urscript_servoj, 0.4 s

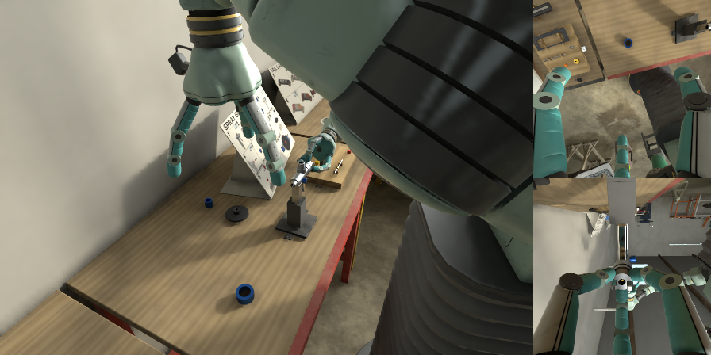R joints 79 75 -116 92 -2 72 -32, 447 -290 165, 29 96 -2, -82 26 52, 21, tips 0 -19 146, 16 10 145, -15 8 145. L joints 128 20 -102 71 -104 129 -86, 518 124 431, 0 0 -100, 0 -100 0, 142, tips 0 82 147, 71 -41 147, -71 -41 147. Torso joints 406. Base. Camera 383 470 644, 20 -80 -57, -98 -21 -6
servoj([1.3766, 1.3014, -2.0328, 1.6046, -0.0382, 1.2479, -0.5499]) # right
rq_move(218) # right
set_thumb([0.000, -0.019, 0.146]) # right
set_index([0.016, 0.010, 0.145]) # right
set_middle([-0.015, 0.008, 0.145]) # right
servoj([2.2285, 0.3549, -1.7820, 1.2353, -1.8150, 2.2602, -1.5040]) # left
rq_move(0) # left
set_thumb([0.000, 0.082, 0.147]) # left
set_index([0.071, -0.041, 0.147]) # left
set_middle([-0.071, -0.041, 0.147]) # left
set_torso([0.406])
set_base([0.000, 0.000, 0.0000])

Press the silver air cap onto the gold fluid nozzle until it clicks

servoj([1.3765, 1.2949, -2.0298, 1.6176, -0.0257, 1.2249, -0.5463]) # right
rq_move(245) # right
set_thumb([0.001, -0.007, 0.141]) # right
set_index([0.003, 0.001, 0.138]) # right
set_middle([-0.004, 0.001, 0.139]) # right
set_base([0.000, 0.000, -0.0005])
